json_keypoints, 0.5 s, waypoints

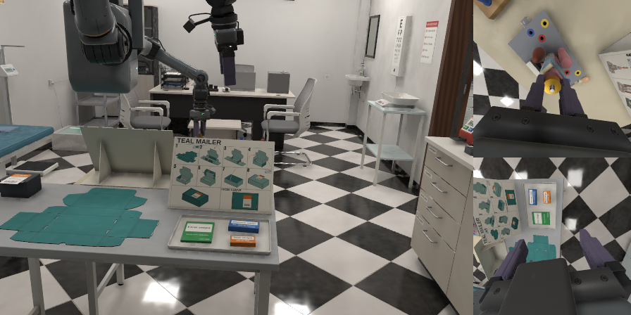R 374 -359 581, 12 19 -97, 2 -98 -19, 94. L 335 614 190, 0 0 -100, -84 -54 0, 29. Base. Camera 264 -1461 681, 12 95 -28, 99 -12 4
{"right": {"points": [359.5, -381.6, 697.8, 373.3, -302.7, 591.8, 375.5, -414.6, 570.1]}, "left": {"points": [335.5, 614.3, 309.5, 314.6, 601.0, 189.6, 355.7, 627.3, 189.4]}, "base": [0.0, 0.0, 0.000]}

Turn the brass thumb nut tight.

{"right": {"points": [359.4, -381.8, 697.9, 373.2, -302.9, 591.8, 375.4, -414.8, 570.2]}, "left": {"points": [334.9, 615.0, 309.5, 304.7, 603.8, 189.6, 364.4, 626.0, 189.4]}, "base": [0.1, 0.0, 0.000]}
